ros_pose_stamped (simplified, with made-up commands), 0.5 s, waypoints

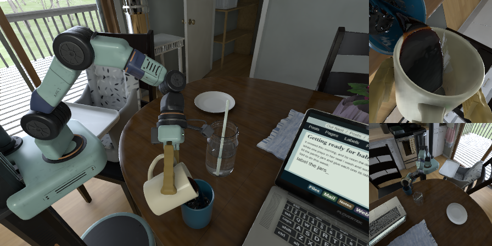R 172 -334 158, -54 -48 -70, -55 -42 72, 77. Camera 18 -528 513, 57 55 -61, 68 -74 -4
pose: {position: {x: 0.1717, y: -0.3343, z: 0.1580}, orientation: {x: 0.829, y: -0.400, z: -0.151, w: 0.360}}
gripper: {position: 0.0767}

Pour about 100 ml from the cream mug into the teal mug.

pose: {position: {x: 0.1718, y: -0.3339, z: 0.1579}, orientation: {x: 0.828, y: -0.407, z: -0.133, w: 0.362}}
gripper: {position: 0.0672}
